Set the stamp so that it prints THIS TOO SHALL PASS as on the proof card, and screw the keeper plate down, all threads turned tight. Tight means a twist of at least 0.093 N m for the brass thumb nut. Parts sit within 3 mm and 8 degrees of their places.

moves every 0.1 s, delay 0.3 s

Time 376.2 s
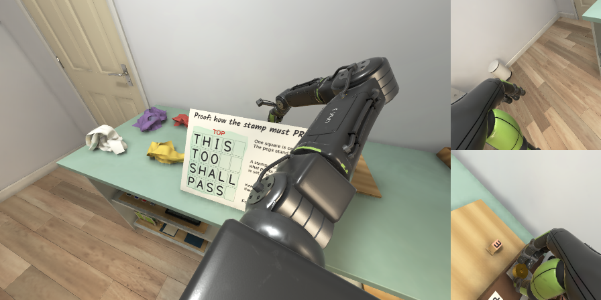C540 R560606425498600500520500598019t515528625i524563626m506562626r491540566l478539560e573526333 L357560234500600500586500449096t515512623i521394624m504394625r487393622l472396602e393552158 E440540

R500497500501537500500i499491498m499491497r500500497
R500497499500530501500t503516495r500500497l501500498
R501498499500521501500r500500497l500500498
R501498499500510500500r500500497l500500498
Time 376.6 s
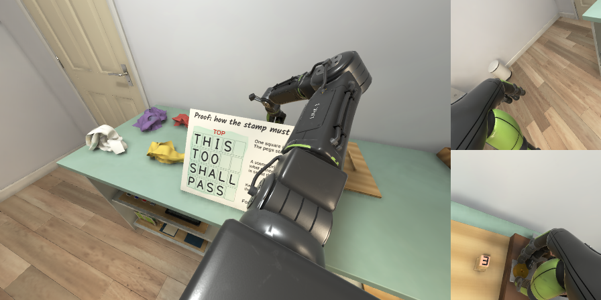C540 R560607424498600500573501569017t514530624i524562625m506562625r490540563l479539557e564524340 L357560234500600500586500449096t515512623i521394624m504394625r487393622l472396602e393552158 E440540

hold
R500498498t505517495r500501498l500501498
hold
hold
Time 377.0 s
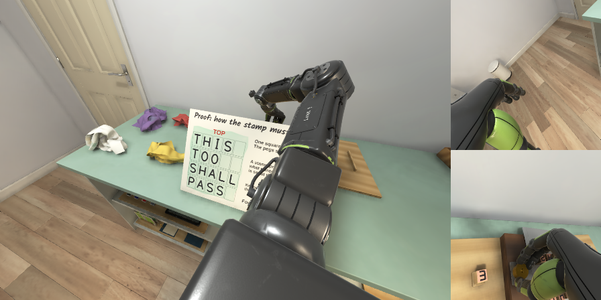C540 R560607424498600500588502548016t514530624i524561625m506561625r491540559l479539554e561529344 L357560234500600500586500449096t515512623i521394624m504394625r487393622l472396602e393552158 E440540

R500498499500498500500t503510497i499496498m500495498
R500497499500496500500t500502500i500499500m500499500
R500496499500489500500t500498500i500502500m500502500r500499501l500500501
R500495499501482500500t500496500i500504500m500504500
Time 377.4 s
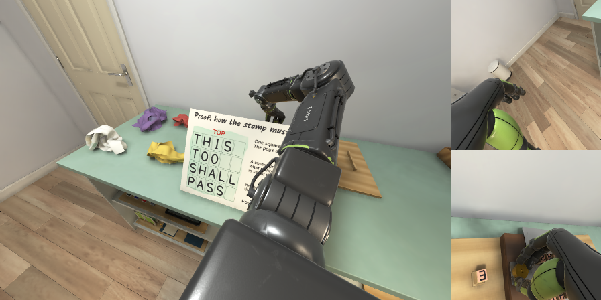C540 R560607424498600500587502549016t514530624i524561625m506561625r491541558l479540553e561529344 L357560234500600500586500449096t515512623i521394624m504394625r487393622l472396602e393552158 E440540

R500495499501473500500t500493500i500508500m500509500r500500502
R500497499500466500500t500495500i500507500r500500503l501498503
R500498499500462500500t501498500m500505500r500500504l500499504
R500499499500461501500i499501500r500500504l500499504
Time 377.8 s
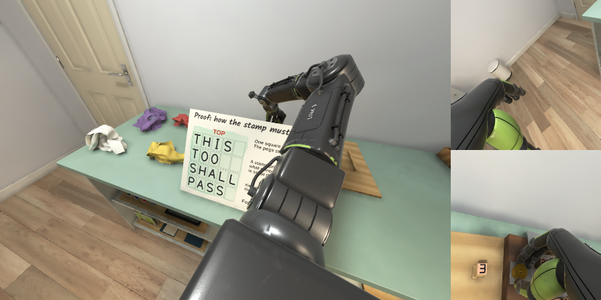C540 R560606425498600501575501566023t514527624i524565625m506564626r491540559l478540554e562526341 L357560234500600500586500449096t515512623i521394624m504394625r487393622l472396602e393552158 E440540

R500500499500465500500r499501503
R500501499501471500500r499500502l500500502
R500502499500479500500r500500502
R500501499500485500500r500500502
